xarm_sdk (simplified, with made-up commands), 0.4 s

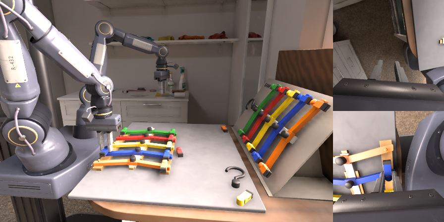R 247 -94 873, 0 1 -100, -100 0 0, 17. L 380 430 984, 0 0 -100, -34 -94 0, 30. Base. Camera 544 -708 1190, -12 95 -27, 99 12 -2
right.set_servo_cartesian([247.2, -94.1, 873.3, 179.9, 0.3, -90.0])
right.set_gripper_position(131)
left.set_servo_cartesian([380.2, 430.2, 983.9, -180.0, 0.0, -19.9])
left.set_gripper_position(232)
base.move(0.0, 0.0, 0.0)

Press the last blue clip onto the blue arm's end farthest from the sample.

right.set_servo_cartesian([247.3, -95.0, 863.2, 179.9, 0.3, -90.0])
right.set_gripper_position(0)
left.set_servo_cartesian([380.1, 430.2, 984.0, -179.9, 0.0, -19.9])
base.move(0.1, 0.0, 0.0)
